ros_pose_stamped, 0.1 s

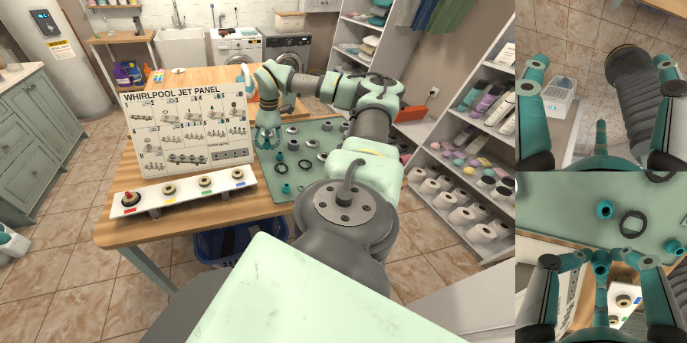R 339 -601 99, 0 -1 -100, -50 87 -1, 26, tips 0 -21 146, 18 11 146, -18 11 146. L 482 88 262, 0 0 -100, 0 -100 0, 142, tips 0 82 147, 71 -41 147, -71 -41 147. Base. Head -59 45. Camera 66 -73 554, 36 -61 -71, -86 -51 0
right_pose: {position: {x: 0.3394, y: -0.6008, z: 0.0991}, orientation: {x: -0.257, y: 0.967, z: -0.003, w: 0.002}}
right_gripper: {position: 0.0264}
right_thumb: {thumb_x: 0.0000, thumb_y: -0.0214, thumb_z: 0.1458}
right_index: {index_x: 0.0182, index_y: 0.0107, index_z: 0.1461}
right_middle: {middle_x: -0.0182, middle_y: 0.0108, middle_z: 0.1459}
left_pose: {position: {x: 0.4824, y: 0.0880, z: 0.2618}, orientation: {x: -1.000, y: -0.001, z: 0.001, w: 0.001}}
left_gripper: {position: 0.1421}
left_thumb: {thumb_x: 0.0000, thumb_y: 0.0820, thumb_z: 0.1466}
left_index: {index_x: 0.0711, index_y: -0.0410, index_z: 0.1465}
left_middle: {middle_x: -0.0711, middle_y: -0.0410, middle_z: 0.1465}
base: {forward: 0.0000, left: 0.0000, turn_left: 0.000}
head: {pan: -1.034, tilt: 0.785}

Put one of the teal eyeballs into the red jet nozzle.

right_pose: {position: {x: 0.3702, y: -0.5421, z: 0.1154}, orientation: {x: -0.257, y: 0.966, z: 0.000, w: 0.001}}
right_gripper: {position: 0.0115}
right_thumb: {thumb_x: 0.0000, thumb_y: -0.0114, thumb_z: 0.1420}
right_index: {index_x: 0.0059, index_y: 0.0030, index_z: 0.1404}
right_middle: {middle_x: -0.0059, middle_y: 0.0039, middle_z: 0.1403}
left_pose: {position: {x: 0.4830, y: 0.0879, z: 0.2613}, orientation: {x: -1.000, y: 0.000, z: 0.000, w: 0.000}}
base: {forward: -0.0001, left: 0.0001, turn_left: 0.000}
